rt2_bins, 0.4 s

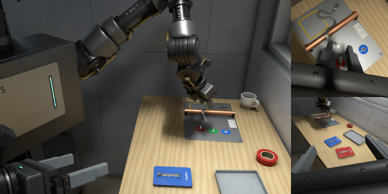R 436 -64 1033, 15 96 -23, 93 -6 36, 110. L 390 529 893, 8 56 -83, 97 -25 -7, 30. Camera 772 -290 1376, -56 69 -46, 77 63 0

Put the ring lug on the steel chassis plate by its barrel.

0 128 128 128 128 128 128 0 130 114 109 129 116 169 185
